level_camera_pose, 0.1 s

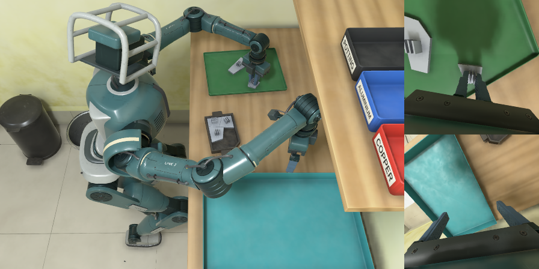R 269 924 569, 0 100 0, 26 0 97, 110. L 218 1155 1074, 0 100 -1, 71 -1 -70, 16. Base. Camera 1183, 0 82 57, 100 0 0
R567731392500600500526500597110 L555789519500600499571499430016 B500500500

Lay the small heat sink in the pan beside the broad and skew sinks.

L555788519500600499571499430000
